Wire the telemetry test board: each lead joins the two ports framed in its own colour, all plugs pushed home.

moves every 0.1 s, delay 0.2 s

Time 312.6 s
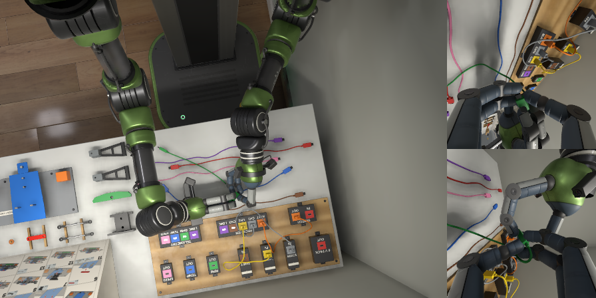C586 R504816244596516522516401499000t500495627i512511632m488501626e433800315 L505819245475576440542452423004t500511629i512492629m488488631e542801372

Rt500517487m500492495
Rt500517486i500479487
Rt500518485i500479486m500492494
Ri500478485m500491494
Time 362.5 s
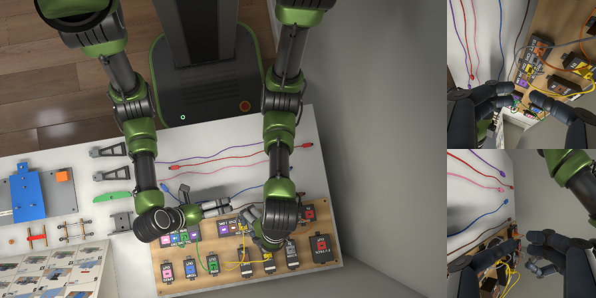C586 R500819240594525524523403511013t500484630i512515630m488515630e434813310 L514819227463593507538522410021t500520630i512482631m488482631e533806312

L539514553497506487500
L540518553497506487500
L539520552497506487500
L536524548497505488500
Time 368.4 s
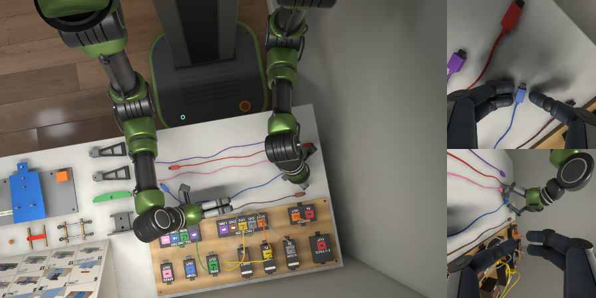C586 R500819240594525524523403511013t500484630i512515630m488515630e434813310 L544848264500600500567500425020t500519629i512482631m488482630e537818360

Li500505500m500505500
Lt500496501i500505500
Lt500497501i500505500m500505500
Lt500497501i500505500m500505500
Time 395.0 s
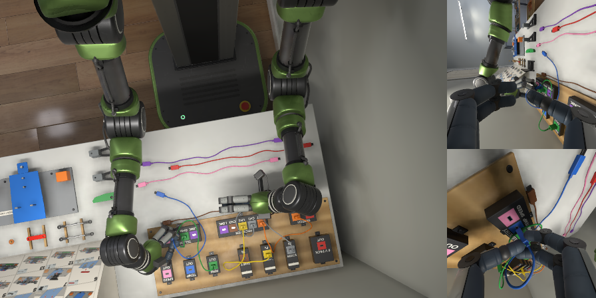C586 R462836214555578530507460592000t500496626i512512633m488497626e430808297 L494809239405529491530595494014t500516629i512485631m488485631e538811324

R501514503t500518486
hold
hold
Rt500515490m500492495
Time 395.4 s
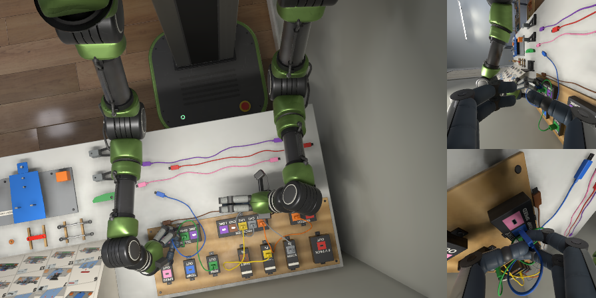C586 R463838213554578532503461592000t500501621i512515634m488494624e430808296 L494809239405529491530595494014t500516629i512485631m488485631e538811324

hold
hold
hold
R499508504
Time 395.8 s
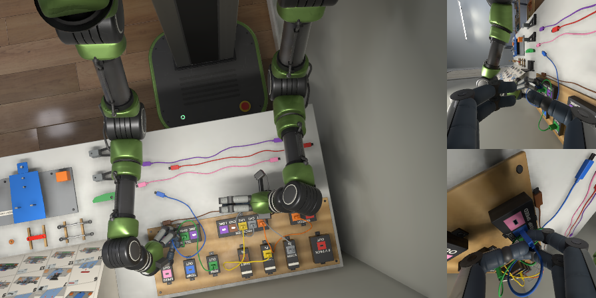C586 R463839213554578532503461592000t500501622i512515634m488494624e430808296 L494809239405529491530595494014t500516629i512485631m488485631e538811324

R498508504
R497507504
R496506504500501499500t500514489i500471482
R497505503500502499500t500508494i500475484m500498498
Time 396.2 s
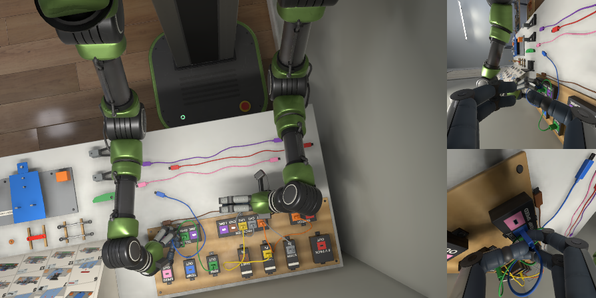C586 R463838213554578532503461592000t500501622i512515634m488494624e430808296 L494809239405529491530595494014t500516629i512485631m488485631e538811324

R498503503t500495503i500488492m500510504
R498502503501502500500t500486507i500498496m500518506
Rt500484508i500499496m500518506
R499501502500501500500t500487506i500499496
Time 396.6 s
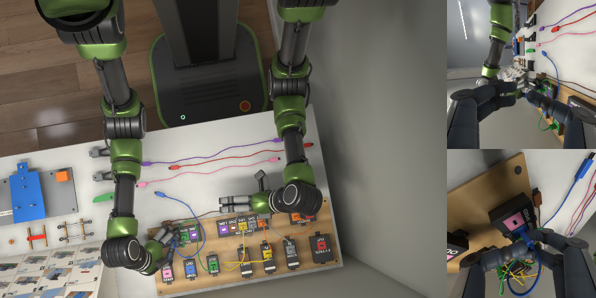C586 R462838213555578531504461592000t500499623i512515634m488497625e430808296 L494809239405529491530595494014t500516629i512485631m488485631e538812324

R499500502
R498496502m500508503
R498493503t500498501i500499498m500503501
R497488505i500499499m500501500
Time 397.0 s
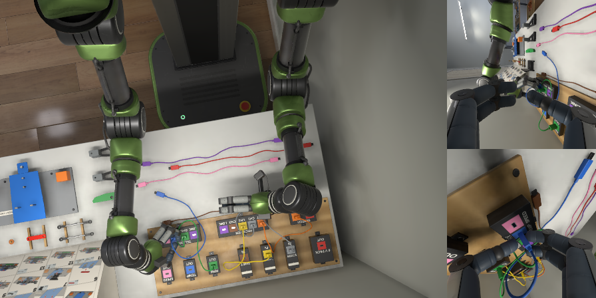C586 R462839214555578531505460592011t500486629i512514630m488513630e429808297 L494809239405529491530595494014t500516629i512485631m488485631e538812324

R495481507i500500501
R490470508
R487460510
R486456517
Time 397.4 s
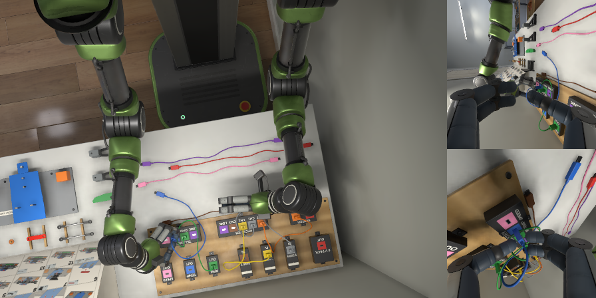C586 R461834215555578530505460592013t500485630i512514630m488515631e429808297 L494809239405529491530595494014t500516629i512485631m488485631e538812324

R488460526
R491469530
R495478528
R497487519
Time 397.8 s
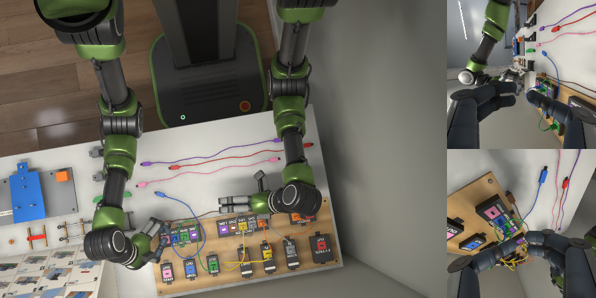C586 R456821221555578530506461592013t500485630i512514630m488515631e428808297 L494809239405529491530595494014t500516629i512485631m488485631e538812324

hold
hold
hold
hold
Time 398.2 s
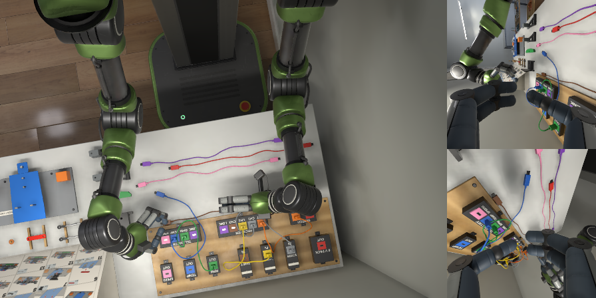C586 R455816227555578530505461592013t500485630i512514630m488515631e427810300 L494809239405529491530595494014t500516629i512485631m488485631e538812324

hold
R499503506498501503500t500496500i500504500m500504500 L500500501501500502500
R498507511497502507500 L500500501503499503500
R496512519494503513500i500504500 L500500501503499504500
R495515524492503517500 L500499501502499503500
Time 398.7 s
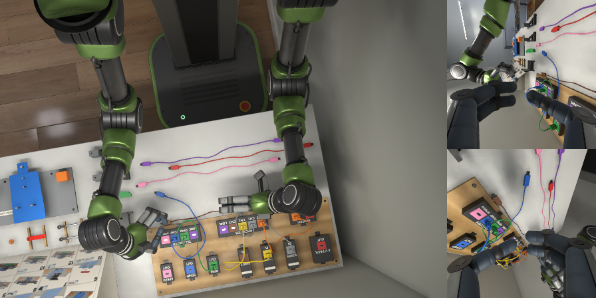C586 R455817227555578530506461592014t500484630i512515631m488515631e427810301 L494809239405529491529595494014t500516629i512485631m488485631e538812324

R494518529491504520500 L500499501501499502500
R494519530491504520500
R494521528491504520500
R494523525491504520500
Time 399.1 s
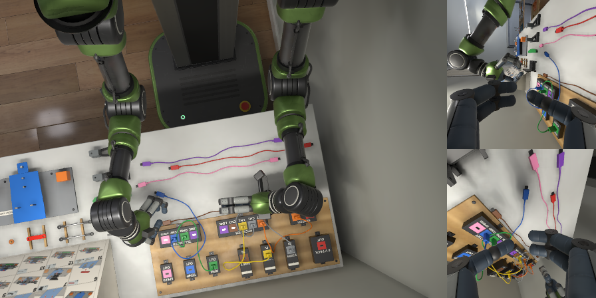C586 R453822234541589521515470594021t500481630i512518631m488518631e429814311 L493809239404526491526597497014t500516629i512485631m488485631e538812324

R495525522491504520500
R496526519491505520500
R497525517492504518500
R498522514493503516500
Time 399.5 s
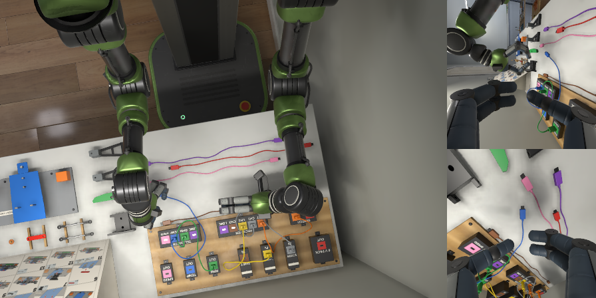C586 R450830242520597510525485596021t500481630i512518631m488518631e430817326 L493809239404525490526597498014t500516629i512485631m488485631e538812325

R498515510495502510500
hold
hold
hold
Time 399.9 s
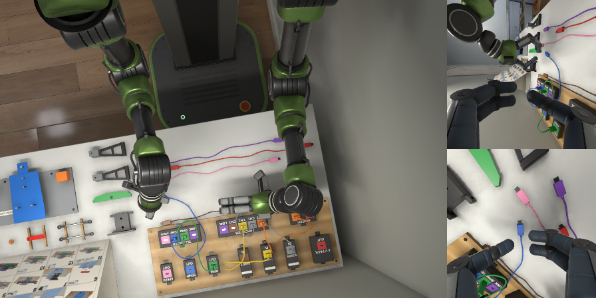C586 R449838247502600501531499595021t500481630i512518631m488518631e428818337 L493809239404525490526597497014t500516629i512485631m488485631e538812324

hold
R499508501
R498517500
R498522500
R498522500
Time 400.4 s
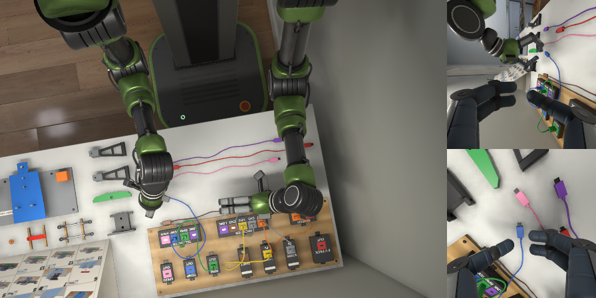C586 R449839247501600500531500595021t500481630i512518631m488518631e428818338 L493809239404525490526597497014t500516629i512485631m488485631e538812324

R499518501
R499514501
R500508501
hold
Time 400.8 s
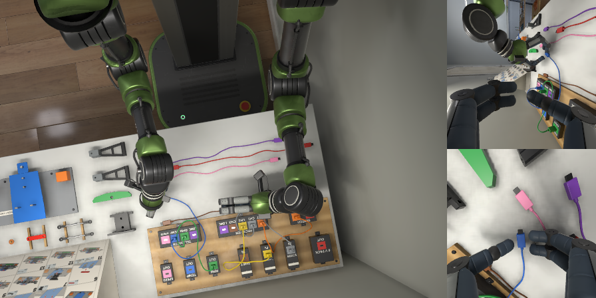C586 R448845246501600500531500595021t500481630i512518631m488518631e427818341 L493809239404525490526597497014t500516629i512485631m488485631e538812324

hold
Rt500503501i500496500m500496500
Rt500504501i500495500m500495500
Ri500495500m500495500
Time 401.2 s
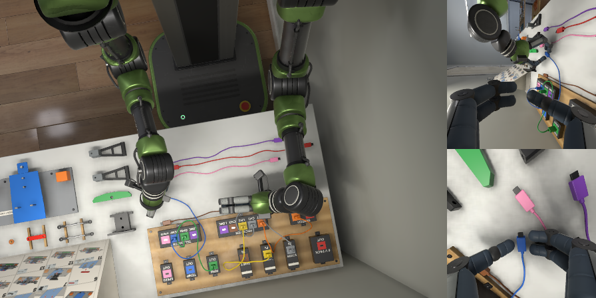C586 R448848246501600499531501595020t500481629i512518631m488518631e427818342 L493809239404525490526597497014t500516629i512485631m488485631e538812324

R500502502t500504501i500495500m500495500
Rt500504501i500495500m500495500
Rt500499501i500495500m500497500
Rt500500499i500499499m500499499
Rt500503498i500498498m500498498
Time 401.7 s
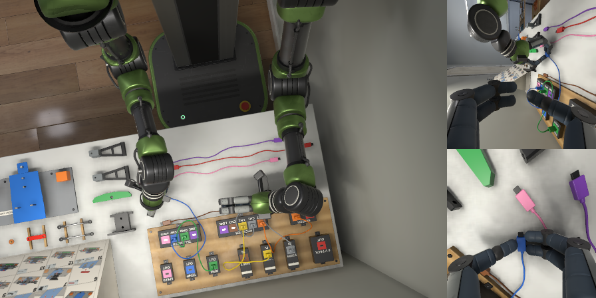C586 R448848246501600499531501595009t500486629i512513631m488513631e427818342 L493809239404525490526597497014t500516629i512485631m488485631e538812324

Rt500505497i500497497m500497497
Rt500505498i500497498
hold
Rm500497499
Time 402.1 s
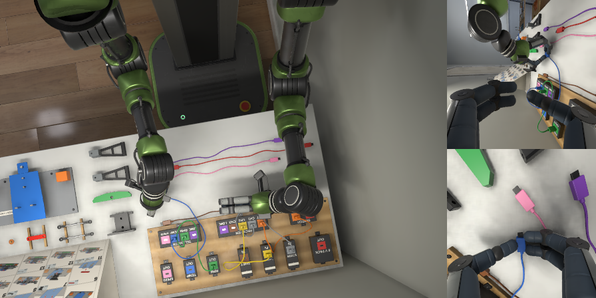C586 R448848246501600499531500595009t500486628i512512630m488512630e427818342 L493809239404525490526597497014t500516629i512485631m488485631e538812324

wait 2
R500499501t500506498i500495498m500495498
R500496501t500508496i500494497m500494497
R500488501
R501479501499500499500i500493497m500493497
R505469501495501497500
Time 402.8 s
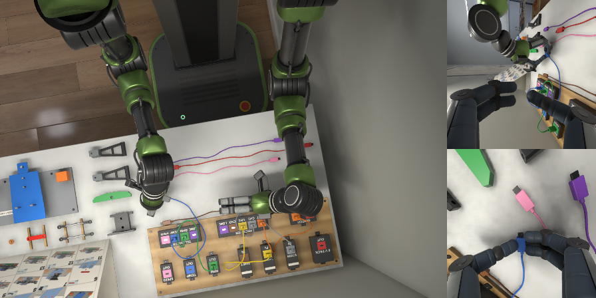C586 R448848246501600500531500595008t500487628i512512630m488512630e427818342 L493809239404525490526597497014t500516629i512485631m488485631e538812324

R509463500491502493500
R514459500487503490500
R518459499484503487500
R523462498483504486500
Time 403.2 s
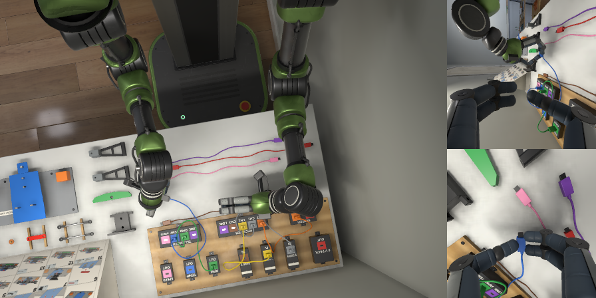C586 R449839246504600495532503595007t500487628i512512630m488511630e427818341 L493809239404525490526597498014t500516629i512485631m488485631e538812324

R528468497482504485500
R534475496482504485500
R539481495481504485500 L500500501
R542485495481504485500
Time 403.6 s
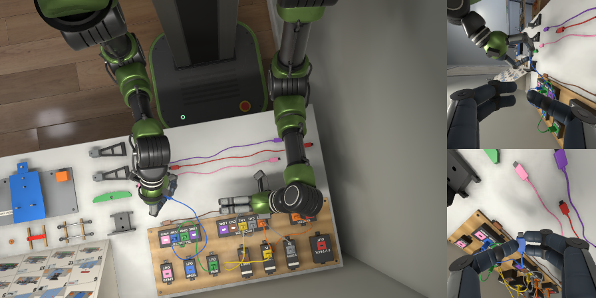C586 R456827245517596479537514592007t500487628i512512630m488511630e426818345 L493809239404525490526597497014t500516629i512485631m488485631e538812324

R543487495482503485500 L498502502
R540488495483503486500 L493507503
R535490496485503488500 L489512504
R523493497490502492500 L490511503
